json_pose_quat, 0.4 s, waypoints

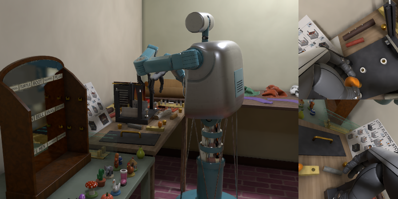R 361 43 225, -1 0 -100, 50 86 0, 40, tips 15 20 125, 23 74 126, 6 74 125. L 482 -36 255, -27 -15 -95, -82 -48 31, 19, tips 15 -30 124, 24 -63 125, 7 -64 125. Base. Camera -632 1909 644, 48 -85 -22, -87 -49 0
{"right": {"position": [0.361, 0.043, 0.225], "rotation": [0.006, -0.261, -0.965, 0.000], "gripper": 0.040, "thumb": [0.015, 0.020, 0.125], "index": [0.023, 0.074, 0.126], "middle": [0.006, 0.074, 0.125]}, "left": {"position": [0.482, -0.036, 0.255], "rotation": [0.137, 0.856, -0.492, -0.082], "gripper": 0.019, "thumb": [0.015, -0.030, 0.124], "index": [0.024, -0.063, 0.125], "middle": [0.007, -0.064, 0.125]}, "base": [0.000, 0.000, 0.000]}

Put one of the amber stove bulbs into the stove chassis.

{"right": {"position": [0.361, 0.043, 0.127], "thumb": [0.015, 0.019, 0.125], "index": [0.023, 0.075, 0.126]}, "left": {"position": [0.482, -0.036, 0.156], "gripper": 0.004, "thumb": [0.016, -0.040, 0.122], "index": [0.023, -0.059, 0.123], "middle": [0.006, -0.058, 0.123]}}
